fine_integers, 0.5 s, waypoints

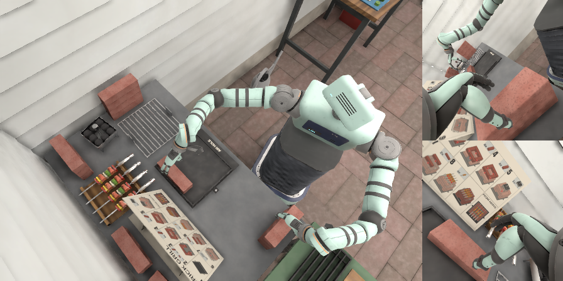R 606 -503 150, 0 -1 -100, 97 -26 0, 73, tips 13 -3 104, 20 81 105, 5 82 105. L 571 26 168, 0 0 -100, 26 96 0, 72, tips 13 3 104, 20 -82 106, 5 -81 105. Base. Camera 900 -207 1295, -39 -17 -91, -52 85 6
60584,-50324,15019,24856,19087,-46,7253,1315,-348,10405,2031,8130,10511,533,8198,10505,57123,2642,16843,-4174,-31137,-12,7211,1288,323,10438,1974,-8183,10565,524,-8113,10547,0,0,0

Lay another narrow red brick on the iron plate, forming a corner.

60654,-50366,15039,24858,19085,-44,7272,1320,-456,10452,2038,8136,10507,526,8177,10506,57172,2601,13457,-4171,-31136,-16,6094,1288,-577,10438,1974,-7483,10565,524,-7313,10547,-8,-16,1
